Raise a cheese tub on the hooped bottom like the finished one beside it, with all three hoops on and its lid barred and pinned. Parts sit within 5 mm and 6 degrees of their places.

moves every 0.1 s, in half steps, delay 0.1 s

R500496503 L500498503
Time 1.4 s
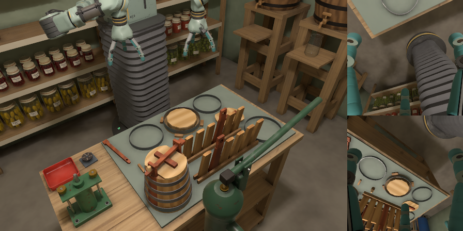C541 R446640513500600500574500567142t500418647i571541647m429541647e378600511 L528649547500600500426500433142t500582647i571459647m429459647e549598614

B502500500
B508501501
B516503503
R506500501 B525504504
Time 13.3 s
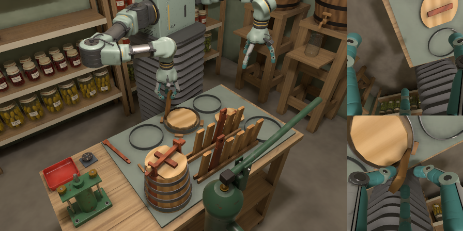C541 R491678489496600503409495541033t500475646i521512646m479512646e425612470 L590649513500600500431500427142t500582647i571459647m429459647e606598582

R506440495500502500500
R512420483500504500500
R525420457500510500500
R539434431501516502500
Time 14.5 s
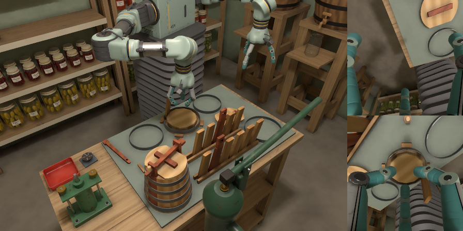C541 R508664456495600506423493564033t500475646i521512646m479512646e442604466 L590649513500600500431500427142t500582647i571459647m429459647e606598582

R566516374500532503500
R562524382500530503500
R549524405498524501500
R537522430497518500500
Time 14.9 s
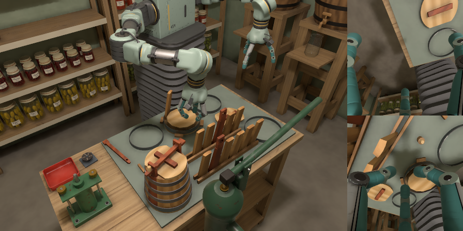C541 R519666436495600507435491575033t500475646i521512646m479512646e458605464 L590649513500600500431500427142t500582647i571459647m429459647e606598582

R520514461
R510506484497506500500
R503500498
hold
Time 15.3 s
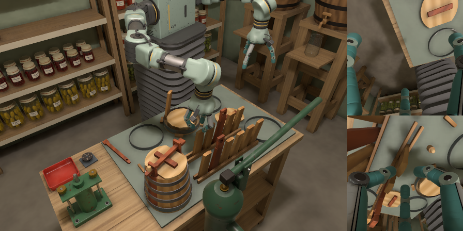C541 R523669427495600507441491580033t500475646i521512646m479512646e468606465 L590649513500600500431500427142t500582647i571459647m429459647e606598582

hold
hold
R500504503
R498514504
R497532505498500501500
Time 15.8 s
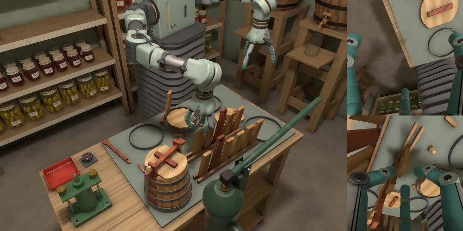C541 R523670426495600507441492581033t500475646i521512646m479512646e469607465 L590649513500600500431500427142t500582647i571459647m429459647e606598582

R498546507
R498552507
R498548507t500504500i497498500m503498500
R498536507t500512500i490494500m510495500
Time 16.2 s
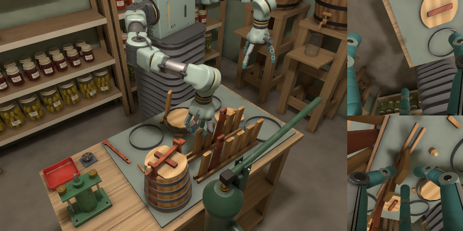C541 R523675427495600506442492581033t500475646i521512646m479512646e469610465 L590649513500600500431500427142t500582647i571459647m429459647e606598582

Rm510495500
R497508505t500502499i498499499m502499499
R498500504t500504498i494496497m506496497
Rt500509495i490493494m510493494
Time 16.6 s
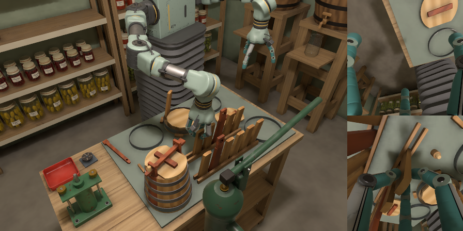C541 R523680427495600506441492581017t500484647i514509647m486509647e468613465 L590649513500600500431500427142t500582647i571459647m429459647e606598582

Rt500512495i486492493m513492493
Ri489493494
Rt500512495i493492495m508492495
Rt500512494i496492496m504492496
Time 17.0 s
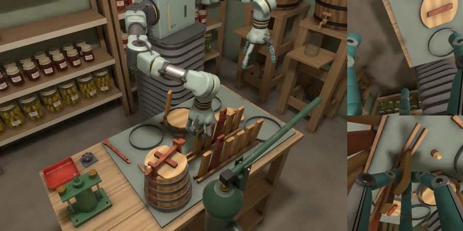C541 R523681427495600506442492581009t500484646i507508644m493508643e468613465 L590649513500600500431500427142t500582647i571459647m429459647e606598582

hold
Ri497491496m504491496
R498486504
R498472507t500511495i497490497m503491497
R493448513
R487428528
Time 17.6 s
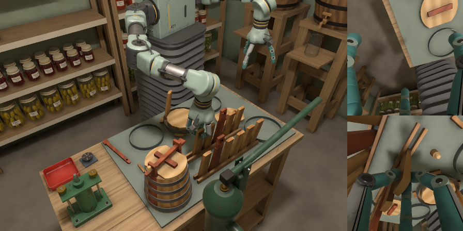C541 R523679427495600506442492581009t500484646i508507644m493507644e468612465 L590649513500600500431500427142t500582647i571459647m429459647e606598582

R475424555t500512494i498490496m502490496
R465430584
R457452610500500500500
R459470629i499491497m501491497
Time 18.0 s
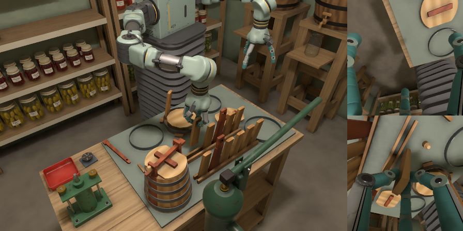C541 R519668437495600506441492581008t500483647i508506644m492506643e457606464 L590649513500600500431500427142t500582647i571459647m429459647e606598582

R461486641499500498500
R466496647
R467500649
R467502649t500514493i500490497m500491497
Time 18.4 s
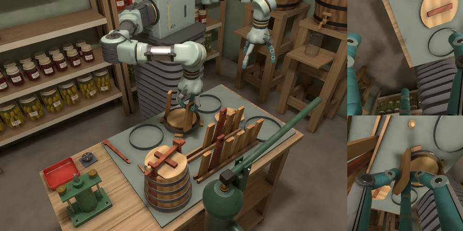C541 R514667455496600505441494581009t500483646i508506644m492506644e448606465 L590649513500600500431500427142t500582647i571459647m429459647e606598582

R467500649502500499500
R467500649
R464502648
R463502644
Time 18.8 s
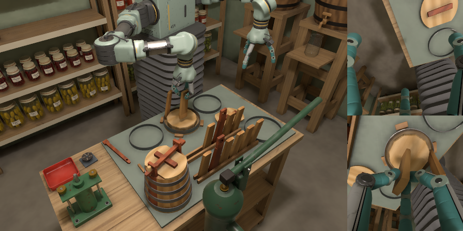C541 R508667479496600505441494581009t500483646i508506644m492506643e441609466 L590649513500600500431500427142t500582647i571459647m429459647e606598582

R456506624502500499500
R450510601
R450512563
R455512533500500500500
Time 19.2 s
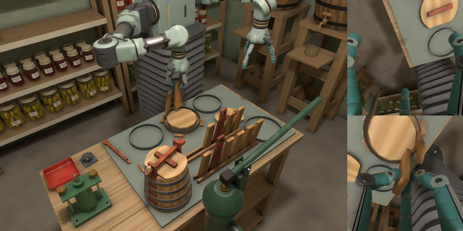C541 R503668495497600505441494581009t500483646i508506644m492506643e440610466 L590649513500600500431500427142t500582647i571459647m429459647e606598582

R470506514
Ri501490498m499491498
hold
R500498503
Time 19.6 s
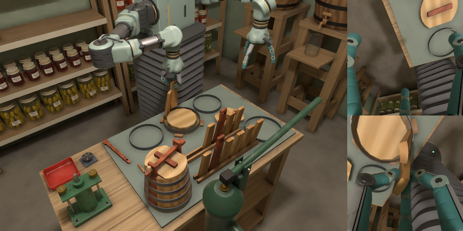C541 R498670497497600505441494581009t500483646i508506644m492506643e436612467 L590649513500600500431500427142t500582647i571459647m429459647e606598582

hold
hold
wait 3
R498498501t500515492
hold
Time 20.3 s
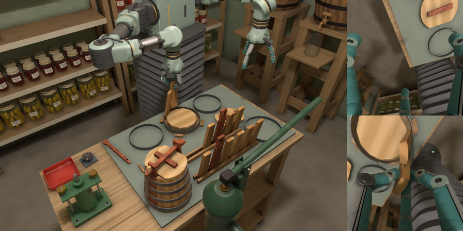C541 R498670497497600505441494581009t500483646i508506644m492506643e436612467 L590649513500600500431500427142t500582647i571459647m429459647e606598582

hold
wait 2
R498498501
R496502501498502501500
R494508499497502502500
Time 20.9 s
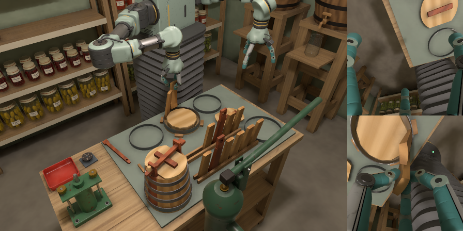C541 R498670497497600505441494581009t500483646i508506644m492506643e435612467 L590649513500600500431500427142t500582647i571459647m429459647e606598582

R492514499495502504500
R493520501
R496524501496500501500
R497526502
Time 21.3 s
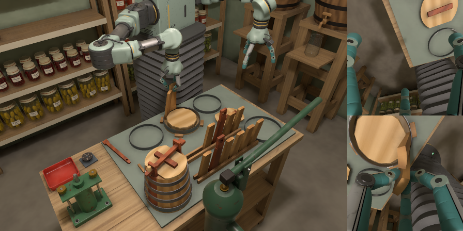C541 R497673496495600503442495581009t500483646i508506644m492506643e435612467 L590649513500600500431500427142t500582647i571459647m429459647e606598582

R500528503
R500524503
R500518503t500511495i500493498m500493499
R500510503t500504499i500498500m500498500
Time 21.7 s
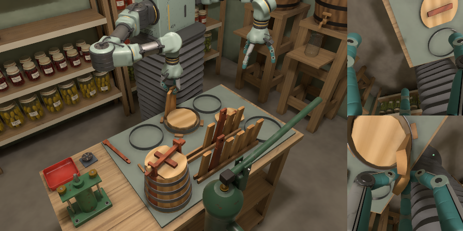C541 R496678496496600502442496581009t500483646i508506644m492506644e435615467 L590649513500600500431500427142t500582647i571459647m429459647e606598582

R500504503t500499500i501500500m499500500
Rt500498500i502501500m498501500
Rt500497499i504501500m496502500
Rt500496499i505502500m495502500
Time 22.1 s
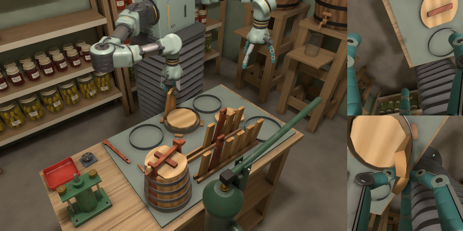C541 R496678496496600502442496581013t500480647i510507644m491507644e435615467 L590649513500600500431500427142t500582647i571459647m429459647e606598582

Rt500493500i510505502m491504502
Rt500496500i509505502m491504502
Ri508504501m492503502
Ri505502501
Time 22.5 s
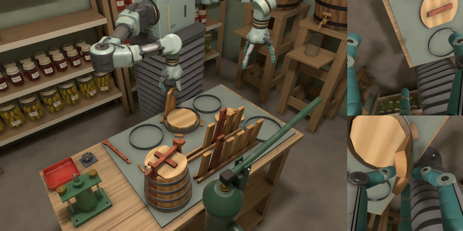C541 R496678496496600502442496581029t500475646i518511646m483511645e435616467 L590649513500600500431500427142t500582647i571459647m429459647e606598582

Rm497501501
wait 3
R500482503
R501466502
R508438494
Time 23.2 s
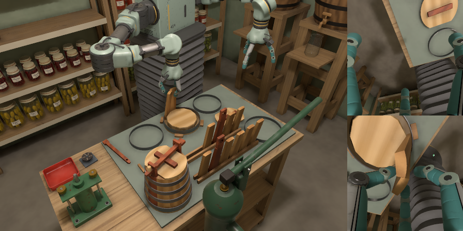C541 R496678496496600502442496581033t500475646i521513646m479512646e435615467 L590649513500600500431500427142t500582647i571459647m429459647e606598582

R515422483
R530424458
R546440433
R561466406503500500500
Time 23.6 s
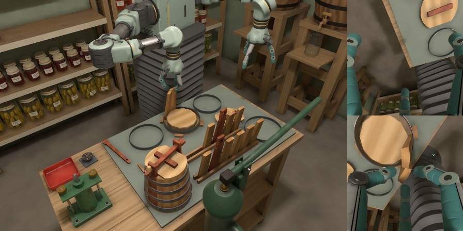C541 R498669494496600502442496581033t500475646i521513646m479512646e436611467 L590649513500600500431500427142t500582647i571459647m429459647e606598582

R571486387
R576500376503500500500
R579506374
R577508372
